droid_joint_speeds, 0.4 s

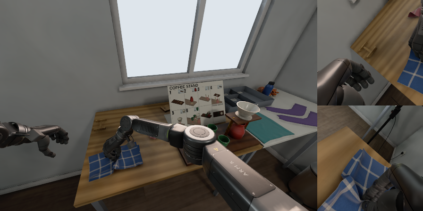R joints 81 -4 -92 48 113 -59 -61, 504 151 796, 0 0 -100, -22 97 0, 0, tips 14 39 125, 20 50 125, 5 50 125, -12 48 122, -28 49 110. L joints 91 77 -81 115 74 -63 30, 475 333 952, 0 0 -100, -98 20 0, 44, tips 15 -17 124, 21 -77 126, 4 -76 126, -12 -77 122, -27 -79 109. Torso joints 245. Base. Camera 125 -10 1354, 82 -13 -55, -14 -99 1

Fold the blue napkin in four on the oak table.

[0.21, 0.11, 0.08, 0.27, -0.04, -0.08, 0.31, 1.00, 0.000, 0.000, 0.000, 0.000, 0.000, 0.000, 0.000, 0.000, 0.000, 0.000, 0.000, 0.000, 0.000, 0.000, 0.000, 0.00, 0.00, 0.00, 0.01, 0.00, 0.00, 0.00, 0.54, 0.000, 0.000, 0.000, 0.000, 0.000, 0.000, 0.000, 0.000, 0.000, 0.000, 0.000, 0.000, 0.000, 0.000, 0.000, 0.000, 0.000, 0.000, 0.000]
